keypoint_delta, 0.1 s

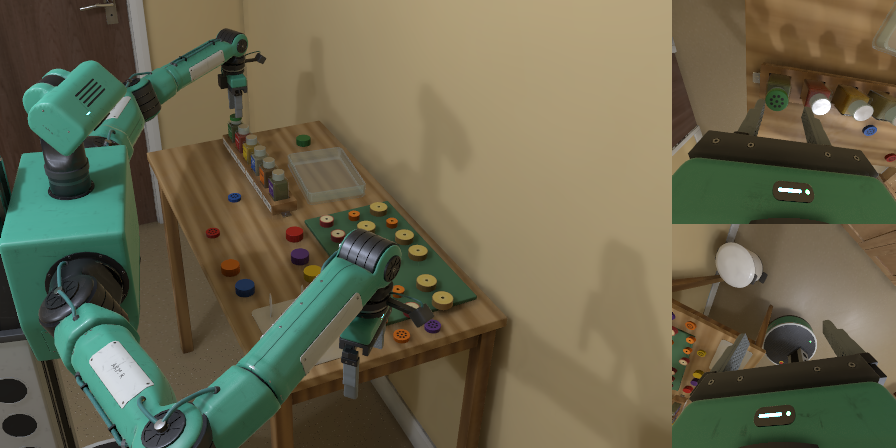R 52 869 909, 0 100 0, -37 0 -93, 110. L -295 1017 2158, -1 100 0, 38 1 -92, 55. Base. Camera 1154, 0 55 83, 100 -1 0

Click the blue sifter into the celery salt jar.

R499500500 L502481452492501498506501503 B500500500
